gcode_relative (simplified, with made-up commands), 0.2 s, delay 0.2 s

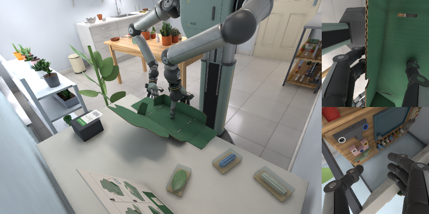R 343 -259 723, 68 42 -60, -1 82 57, 49, tips 0 -34 145, 23 33 147, 0 33 146, -23 33 146. L 392 42 835, -25 2 -97, 97 -7 -25, 64, tips 0 76 144, 23 -19 149, 0 -6 145, -23 -22 147. Base. Camera 999 487 1386, -58 -57 -58, -66 75 -9

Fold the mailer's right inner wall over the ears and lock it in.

T1 G91 G1 X1.7 Y-1.7 Z18.8 A0.0 B0.0 C0.0 S67.3
T1 M100 (index) 0.0 1.1 0.0
T1 M100 (middle) 0.0 1.1 0.0
T1 M100 (ring) 0.0 1.1 0.0
T2 G91 G1 X-0.1 Y-0.1 Z-0.2 A0.0 B0.0 C0.0 S49.2
